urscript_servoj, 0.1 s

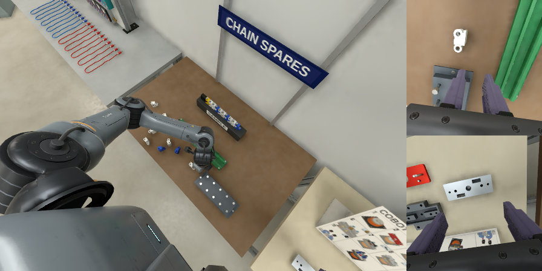R joints -59 124 0 107 -26 2 127, 340 -486 186, 0 0 -100, 0 100 0, 94. L joints 32 37 -72 100 -73 -47 50, 308 158 74, 0 0 -100, 100 2 0, 30. Torso joints 673. Base. Head 47 69. Camera 198 41 921, 25 26 -93, 73 -68 0
servoj([-1.0264, 2.1561, 0.0082, 1.8641, -0.4549, 0.0268, 2.2197]) # right
rq_move(0) # right
servoj([0.5543, 0.6400, -1.2607, 1.7488, -1.2772, -0.8124, 0.8701]) # left
rq_move(172) # left
set_torso([0.673])
set_base([0.000, 0.000, 0.0000])
set_head([0.8179, 1.1991])

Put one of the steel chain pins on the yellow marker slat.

servoj([-1.0248, 2.1556, 0.0079, 1.8648, -0.4549, 0.0277, 2.2196]) # right
servoj([0.5667, 0.5400, -1.3088, 1.7228, -1.3133, -0.8559, 0.9668]) # left
set_base([0.000, 0.000, -0.0003])
